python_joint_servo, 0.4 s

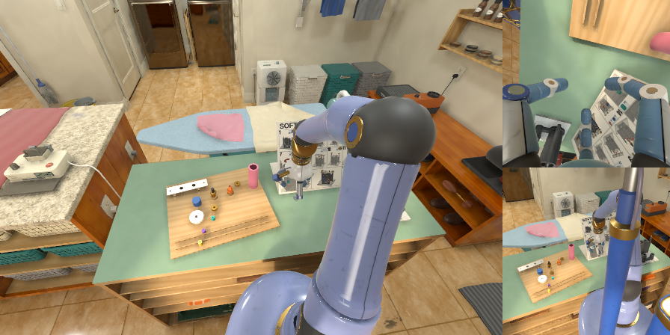R joints 25 24 18 110 -10 47 5, 481 -77 135, 1 -1 -100, 99 -12 1, 61, tips 0 -38 140, 34 20 140, -33 19 140. Torso joints 573. Base. Camera 20 141 749, 69 -9 -72, -13 -99 0
arm.servo_j([0.431, 0.414, 0.309, 1.921, -0.178, 0.824, 0.095])
arm.gripper.move(0.061)
arm.move_thumb(0.000, -0.038, 0.140)
arm.move_index(0.034, 0.020, 0.140)
arm.move_middle(-0.033, 0.019, 0.140)
torso.move(0.573)
base.move(0.000, 0.000, 0.000)

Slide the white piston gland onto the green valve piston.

arm.servo_j([0.192, 0.465, 0.360, 1.947, -0.239, 0.772, 0.419])
arm.move_thumb(0.000, -0.038, 0.139)
torso.move(0.575)
